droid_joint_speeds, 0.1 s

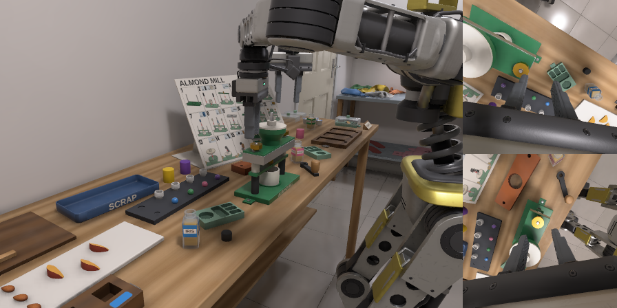R joints 126 22 -111 114 -62 72 150, 347 -46 1052, 1 0 -100, -94 -35 -1, 39. L joints 103 43 -99 113 -81 87 -112, 399 149 1004, 0 1 -100, 1 100 1, 39. Torso joints 426. Base. Camera 231 891 1193, 27 -91 -31, -96 -28 0

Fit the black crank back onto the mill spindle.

[-0.13, 0.24, -0.29, 0.57, -0.47, -0.36, 0.15, 0.67, 0.10, 0.49, -0.39, 0.07, -0.11, -0.23, 1.48, 0.64, -0.004, 0.000, 0.000, 0.00]
